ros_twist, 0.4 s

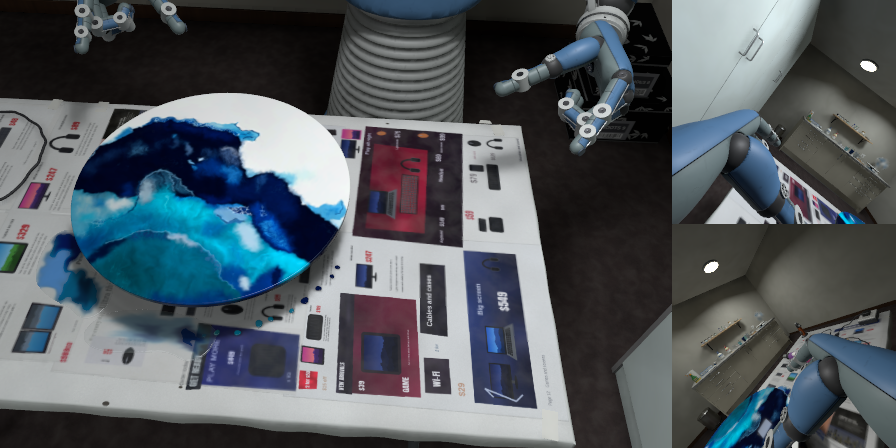R 546 -554 983, 84 39 -37, 43 -90 1, 108, tips 26 -18 196, 27 164 199, 10 69 122, -18 64 107. L 712 200 984, 54 -78 -31, -84 -54 -10, 110, tips 26 18 196, 27 -166 197, 10 -70 120, -18 -64 107. Camera 1471 -95 1651, -60 -4 -80, -7 100 1

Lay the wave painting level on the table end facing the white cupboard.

right_twist: {linear: {x: 0.037, y: -0.031, z: -0.019}, angular: {x: 0.04, y: 0.09, z: 0.15}}
right_gripper: {position: 0.109}
right_thumb: {thumb_x: 0.000, thumb_y: 0.000, thumb_z: 0.000}
right_index: {index_x: 0.000, index_y: 0.000, index_z: 0.000}
right_middle: {middle_x: 0.000, middle_y: 0.000, middle_z: 0.000}
right_ring: {ring_x: 0.000, ring_y: 0.000, ring_z: 0.000}
left_twist: {linear: {x: 0.018, y: -0.052, z: -0.020}, angular: {x: 0.07, y: 0.03, z: -0.11}}
left_gripper: {position: 0.110}
left_thumb: {thumb_x: 0.000, thumb_y: 0.000, thumb_z: 0.000}
left_index: {index_x: 0.000, index_y: 0.000, index_z: 0.000}
left_middle: {middle_x: 0.000, middle_y: 0.000, middle_z: 0.000}
left_ring: {ring_x: 0.000, ring_y: 0.000, ring_z: 0.000}
